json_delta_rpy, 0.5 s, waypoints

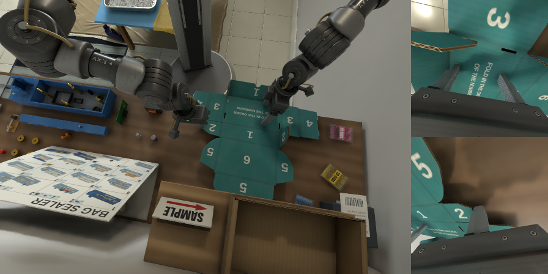R 563 -84 807, 15 30 -94, -41 -84 -34, 0. L 570 157 804, 16 -25 -95, 87 -41 26, 84. Base. Camera 781 -103 1456, -26 3 -97, 23 97 -3

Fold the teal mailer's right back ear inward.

{"right": {"position": {"x": 17.2, "y": 29.0, "z": 20.6}}, "left": {"position": {"x": 4.9, "y": -1.3, "z": -12.8}, "rotation": {"roll": 5.3, "pitch": 10.6, "yaw": 0.3}}}
